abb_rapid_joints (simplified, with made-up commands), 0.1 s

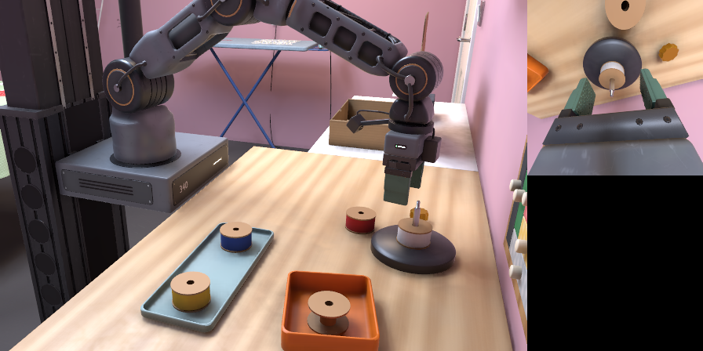R joints 10 49 66 0 65 2, 631 -96 111, 0 0 -100, 20 98 0, 72. Torso joints 469. Base. Camera 657 -873 426, -31 88 -37, 94 34 0
MoveAbsJ [9.6,48.9,66.5,0.1,64.5,1.7], v10, fine, tool0;
g_MoveTo 71.7;
Set_torso [468.6];
Set_base [0.0,0.0,0.0];

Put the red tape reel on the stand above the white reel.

MoveAbsJ [7.6,42.3,82.6,0.2,55.2,3.6], v800, fine, tool0;
